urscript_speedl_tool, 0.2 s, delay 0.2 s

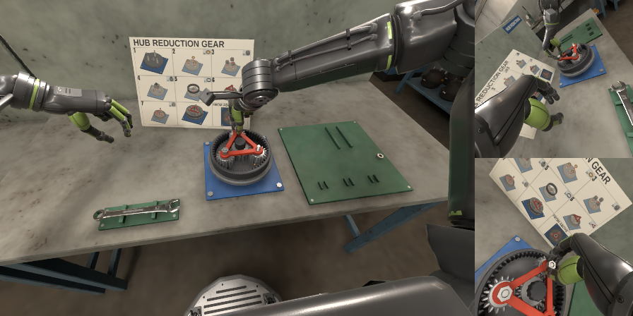R 2 382 438, 0 100 -1, -25 1 97, 10, tips 16 34 125, 24 57 125, 7 59 126, -10 43 56, -22 42 51. L -290 318 339, 16 98 8, -86 18 -48, 26, tips 15 -27 124, 23 -67 126, 6 -67 125, -10 -40 66, -21 -39 59. Base. Head -9 50. Camera 488, 0 77 64, 100 0 0

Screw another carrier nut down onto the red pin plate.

speedl(in_tool([0.003, 0.001, 0.000, -0.04, 0.01, 1.99]), a=5) # right
rq_move(255) # right
set_thumb([0.000, 0.000, 0.000]) # right
set_index([0.000, 0.000, 0.000]) # right
set_middle([0.000, 0.000, 0.000]) # right
set_ring([0.000, 0.000, 0.000]) # right
set_little([0.000, 0.000, 0.000]) # right
speedl(in_tool([-0.001, 0.002, 0.000, 0.00, 0.00, 0.00]), a=5) # left
rq_move(187) # left
set_thumb([0.000, 0.000, 0.000]) # left
set_index([0.000, 0.000, 0.000]) # left
set_middle([0.000, 0.000, 0.000]) # left
set_ring([0.000, 0.000, 0.000]) # left
set_little([0.000, 0.000, 0.000]) # left
set_base([0.000, 0.000, 0.00])
set_head([0.00, 0.00])
